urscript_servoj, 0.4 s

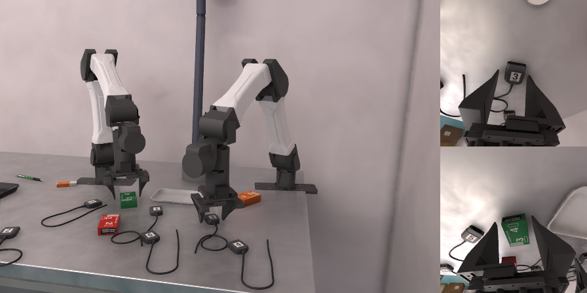R joints 35 -6 134 48 90 16, 214 -177 19, 6 4 -100, -33 94 1, 68. L joints 32 27 95 57 90 53, 344 82 15, 1 0 -100, -36 93 0, 56. Camera 1211 153 411, -97 -6 -24, -6 100 1
servoj([0.6176, -0.1095, 2.3341, 0.8455, 1.5763, 0.2778]) # right
rq_move(24) # right
servoj([0.5577, 0.4796, 1.6540, 1.0005, 1.5757, 0.9209]) # left
rq_move(65) # left

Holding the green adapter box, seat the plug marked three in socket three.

servoj([0.6189, -0.1073, 2.3341, 0.8448, 1.5806, 0.2778]) # right
rq_move(136) # right
servoj([0.5575, 0.4835, 1.6531, 1.0033, 1.5745, 0.9246]) # left
rq_move(173) # left
